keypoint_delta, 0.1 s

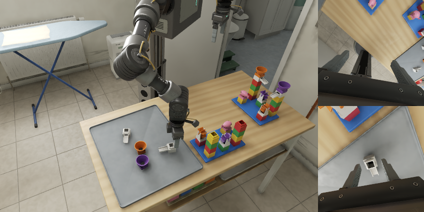R 83 871 698, 0 100 0, 12 0 -99, 54. L 315 542 1140, 0 100 0, -53 0 -85, 110. Base. Camera 953, 0 68 74, 100 -1 0

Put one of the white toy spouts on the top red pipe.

R483520503493501498507501501 L501500500 B500500500
